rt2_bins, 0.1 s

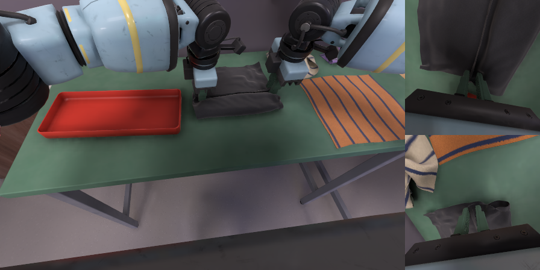R 592 -258 24, 17 0 -99, -99 -1 -17, 16. L 592 -52 24, 17 1 -99, -98 -1 -17, 16. Base. Head -7 56. Camera 213 -9 381, 55 -7 -83, -12 -99 0

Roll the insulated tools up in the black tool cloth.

0 131 128 132 127 123 132 211 132 128 133 127 125 132 211 128 128 128 128 128
